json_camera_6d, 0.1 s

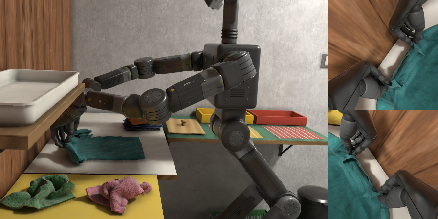R -412 103 1518, 0 97 23, -87 11 -48, 0, tips 16 38 126, 21 52 126, 5 52 126, -13 47 122, -28 49 109. L -396 136 1365, 0 98 19, 95 6 -32, 0, tips 16 -39 125, 22 -52 126, 5 -47 124, -12 -47 121, -28 -49 110. Base. Camera 1283, 5 -98 -20
{"right": {"position": [-0.412, 0.103, 1.518], "rotation": [0.490, 0.201, -0.848, -0.872, 0.111, -0.477], "gripper": 0.000, "thumb": [0.016, 0.038, 0.126], "index": [0.021, 0.052, 0.126], "middle": [0.005, 0.052, 0.126], "ring": [-0.013, 0.047, 0.122], "little": [-0.028, 0.049, 0.109]}, "left": {"position": [-0.396, 0.136, 1.365], "rotation": [0.321, -0.175, 0.931, 0.947, 0.059, -0.315], "gripper": 0.000, "thumb": [0.016, -0.039, 0.125], "index": [0.022, -0.052, 0.126], "middle": [0.005, -0.047, 0.124], "ring": [-0.012, -0.047, 0.121], "little": [-0.028, -0.049, 0.110]}, "base": [0.000, 0.000, 0.000]}

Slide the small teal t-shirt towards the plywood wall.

{"right": {"position": [-0.422, 0.115, 1.520], "rotation": [0.490, 0.206, -0.847, -0.872, 0.123, -0.474], "gripper": 0.000, "thumb": [0.020, 0.077, 0.105], "index": [0.019, 0.029, 0.116], "middle": [0.005, 0.041, 0.120], "ring": [-0.013, 0.047, 0.122], "little": [-0.027, 0.050, 0.109]}, "left": {"position": [-0.406, 0.146, 1.366], "rotation": [0.320, -0.173, 0.932, 0.947, 0.046, -0.317], "gripper": 0.000, "thumb": [0.020, -0.075, 0.105], "index": [0.018, -0.028, 0.115], "middle": [0.005, -0.040, 0.119], "ring": [-0.012, -0.047, 0.121], "little": [-0.028, -0.049, 0.110]}, "base": [0.000, 0.000, 0.001]}
